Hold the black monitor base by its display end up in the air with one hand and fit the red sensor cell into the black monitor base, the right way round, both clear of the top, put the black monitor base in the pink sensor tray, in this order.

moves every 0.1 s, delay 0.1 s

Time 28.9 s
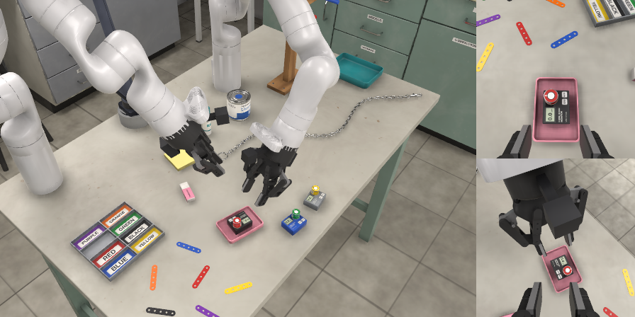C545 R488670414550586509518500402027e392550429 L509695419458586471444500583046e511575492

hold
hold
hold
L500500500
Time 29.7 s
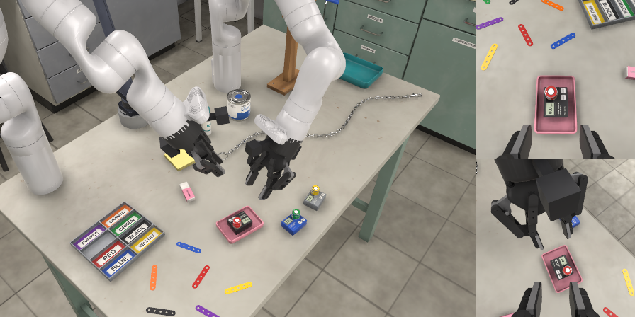C545 R488670414550586509518500402027e392550429 L510694419458586472444500583046e512574493

hold
hold
hold
hold
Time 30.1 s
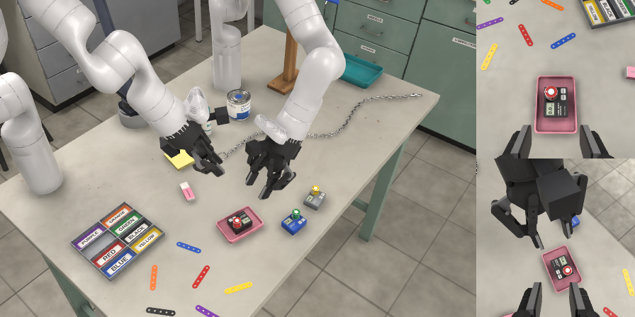C545 R488670414550586509518500402027e392550429 L510694419458586472444500583046e512574493

done
